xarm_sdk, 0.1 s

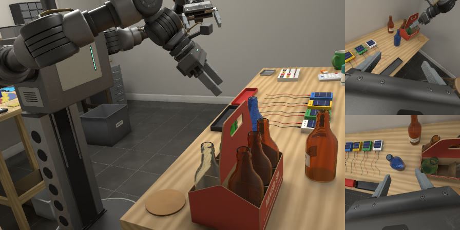R 721 -82 234, 54 26 -80, 30 -95 -11, 66. L 547 267 362, 48 -67 -57, -82 -57 -2, 110. Camera 1002 -791 446, -49 80 -35, 87 48 -13
right.set_servo_cartesian([721.3, -82.3, 233.7, -172.1, -35.8, 12.7])
right.set_gripper_position(507)
left.set_servo_cartesian([547.3, 266.8, 361.9, -178.2, -55.5, -56.8])
left.set_gripper_position(850)

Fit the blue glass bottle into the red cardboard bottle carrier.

right.set_servo_cartesian([746.9, -38.3, 223.2, -176.9, -34.2, 11.5])
left.set_servo_cartesian([547.1, 267.0, 362.0, -178.2, -55.6, -56.8])
